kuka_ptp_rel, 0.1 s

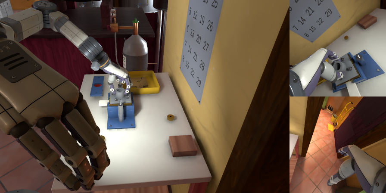R joints 97 13 -57 78 55 -106 52, 624 -35 398, 0 0 -100, 100 0 0, 96, tips 15 -12 123, 21 106 124, 4 106 125, -13 107 122, -28 104 102. L joints 69 103 -83 125 51 -58 68, 408 505 110, 0 1 -100, -85 -53 0, 32, tips 16 -23 124, 24 -69 125, 6 -70 125, -10 -43 56, -22 -41 51. Torso joints 637. Base. Camera 785 -161 598, -30 77 -56, 92 38 3

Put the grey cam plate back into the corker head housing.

R: PTP_REL {A1 0.01, A2 -0.04, A3 -0.02, A4 -0.06, A5 -0.01, A6 0.01, A7 -0.01}
L: PTP_REL {A1 -0.04, A2 0.09, A3 -0.07, A4 -0.05, A5 0.04, A6 0.34, A7 -0.28}
L: GRIP(32.6)
L: SET_thumb({thumb_x -0.9, thumb_y 7.2, thumb_z 1.0})
L: SET_index({index_x 0.3, index_y -4.6, index_z 0.6})
L: SET_middle({middle_x 0.1, middle_y -4.2, middle_z 0.7})
